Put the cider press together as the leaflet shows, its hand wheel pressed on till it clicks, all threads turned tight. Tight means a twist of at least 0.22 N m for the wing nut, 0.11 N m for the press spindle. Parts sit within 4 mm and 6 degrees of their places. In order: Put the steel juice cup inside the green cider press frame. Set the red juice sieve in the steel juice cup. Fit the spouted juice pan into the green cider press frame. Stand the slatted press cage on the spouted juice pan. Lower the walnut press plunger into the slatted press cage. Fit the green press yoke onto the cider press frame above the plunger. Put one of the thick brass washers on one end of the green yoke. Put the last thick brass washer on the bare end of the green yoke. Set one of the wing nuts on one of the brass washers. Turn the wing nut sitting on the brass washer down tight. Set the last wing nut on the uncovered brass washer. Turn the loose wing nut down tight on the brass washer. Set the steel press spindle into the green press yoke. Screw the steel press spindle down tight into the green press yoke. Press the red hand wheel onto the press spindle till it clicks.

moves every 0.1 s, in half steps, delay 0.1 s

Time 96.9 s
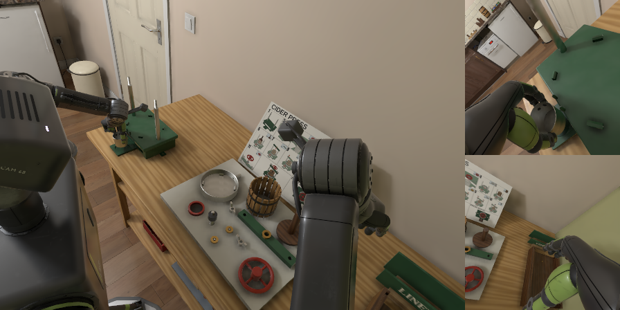C542 R554600315499600499590501543096t515488623i521606624m504606625r487607622l472604602e518589240 L401699478501600500561499421049t515486625i524423625m506422625r490457556l478459551e353618425

L499506499
hold
hold
L500496497
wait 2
L499498499
L499504499
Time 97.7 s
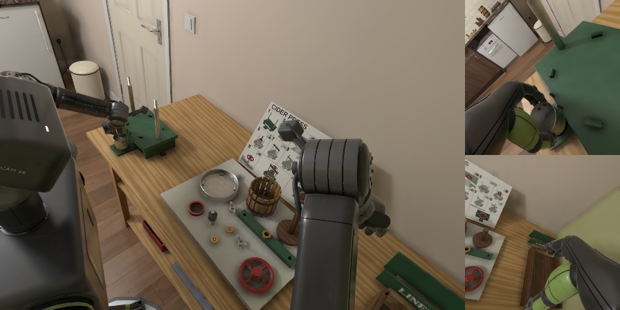C542 R554600315499600499590501543096t515488623i521606624m504606625r487607622l472604602e518589240 L401700478501600500561499421049t515486625i524423625m506422625r490457556l478459551e354618426

L499508499
L499508499
L499508499
L500508497
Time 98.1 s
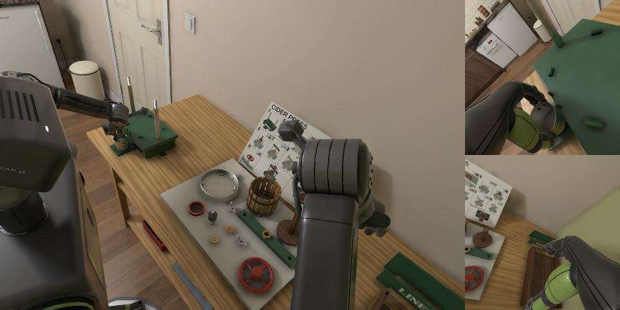C542 R554600315499600499590501543096t515488623i521606624m504606625r487607622l472604602e518589240 L400702478501600500561499421049t515486625i524423625m506422625r490457556l478459551e354618426

L500506497
L501506499
L501506499
hold
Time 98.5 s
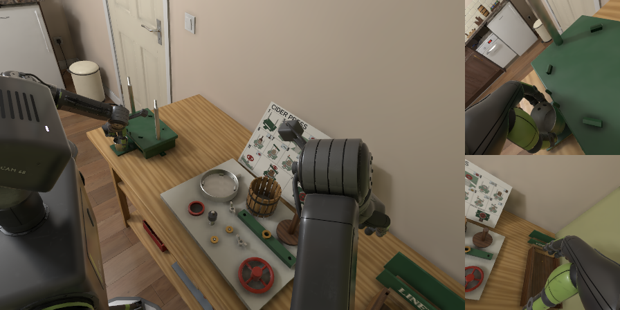C542 R554600315499600499590501543096t515488623i521606624m504606625r487607622l472604602e518589240 L400704478501600500561499421049t515486625i524423625m506422625r490457556l478459551e355619427

L500496497
hold
hold
hold
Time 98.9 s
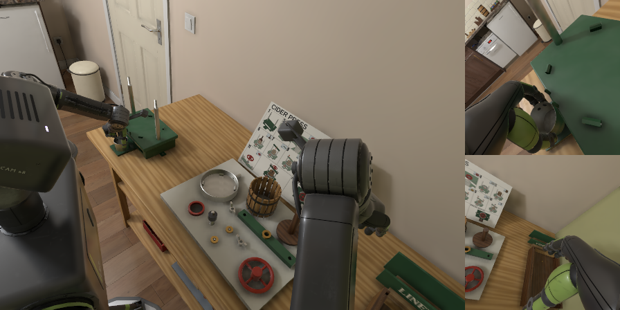C542 R554600315499600499590501543096t515488623i521606624m504606625r487607622l472604602e518589240 L400704478501600500561499421049t515486625i524423625m506422625r490457556l478459551e355619427

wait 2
L499498499t501482497i499508499m500508498
Lt500495500i500502500m500503500
Lt500501500i500499500m500499500
Lt500503500i500497500m500497500
Lt500505500i500494500m500494500r500500501
L500498497t500506500i500492500m500493500r500503503l500501504
Lt500503500i499495500r500502506l500501503
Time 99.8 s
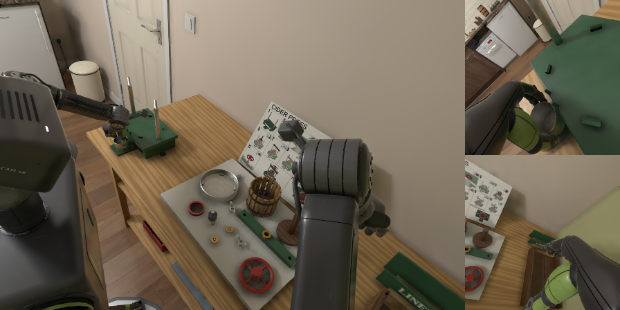C542 R554600315499600499590501543096t515488623i521606624m504606625r487607622l472604602e518589240 L400704478501600500561499421056t515490625i524419625m506419625r490458556l478459551e355619427

Lm500498500r500501504l501502506
Lt500499500r500500503l501501504
Lr500500502l501501504
Lr500500502
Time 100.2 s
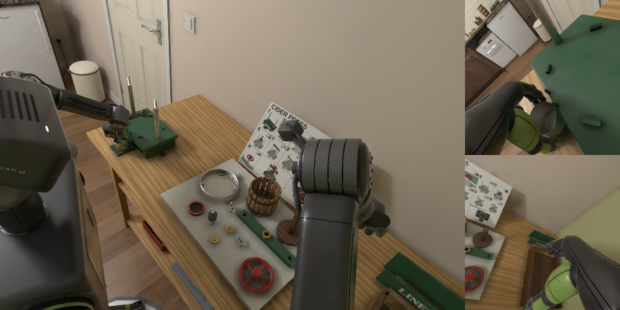C542 R554600315499600499590501543096t515488623i521606624m504606625r487607622l472604602e518589240 L400705478501600500561499421064t515493625i523414625m506414625r490460561l479461557e355619427

Lr500500502
Lr500500502l500500501
L500490497t500506500i500494500m500494500r500500502
L500464497r500500502
L506436495500504500500
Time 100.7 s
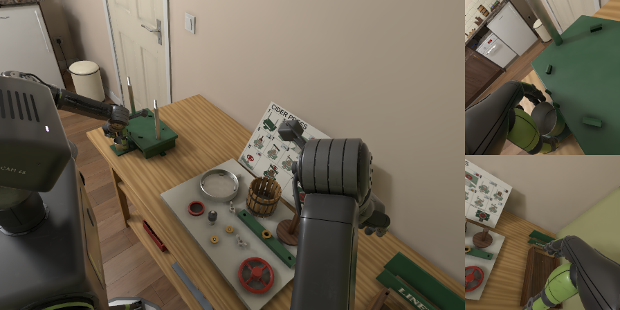C542 R554600315499600499590501543096t515488623i521606624m504606625r487607622l472604602e518589240 L400703478501600500561499421070t515495625i523411625m506411626r490460565l479461560e355619427

L524420479500512500500
L548420463500520500500
L575438449501526501500
L596464442500528503500
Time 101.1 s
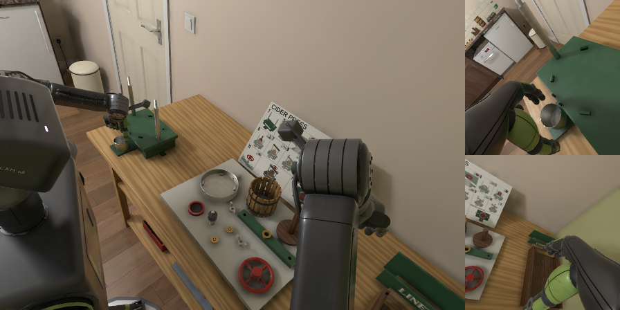C542 R554600315499600499590501543096t515488623i521606624m504606625r487607622l472604602e518589240 L407687473501600500552499415075t515498625i523408625m506408625r490460566l479461560e351617423

L608486441499528501500
L610502443500524500500
L603510435500518500500
L597512422500514500500
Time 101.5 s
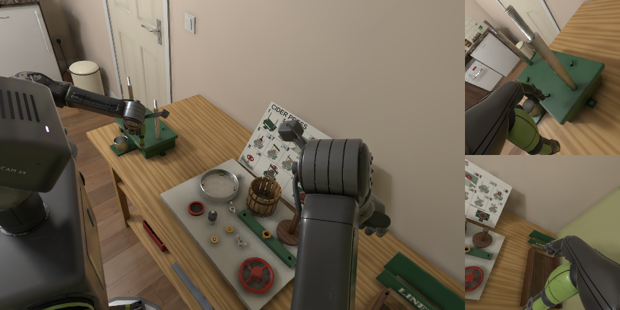C542 R554600315499600499590501543096t515488623i521606624m504606625r487607622l472604602e518589240 L427685462500600500537500407075t515498625i523408625m506408625r490460566l479461560e361620432

L589512416500510500500
L585514412500506500500
L582516409500504500500e617542532
L579516406500504500500e625538523
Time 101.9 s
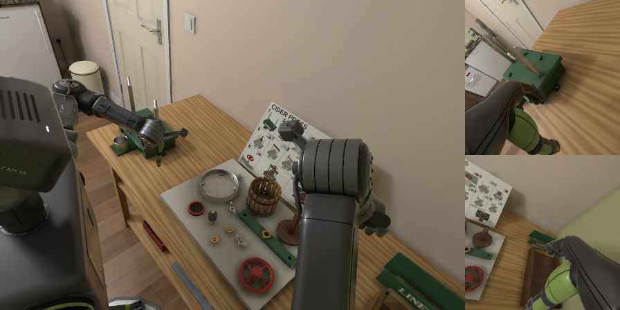C542 R554600315499600499590501543096t515488623i521606624m504606625r487607622l472604602e518589240 L450689442500600500529500404075t515498625i523408625m506408625r490460566l479461560e382629441

L579514406500504500500e634526512
L578516404e643506501
L579516406500504500500e645492489
L581518407e648486473
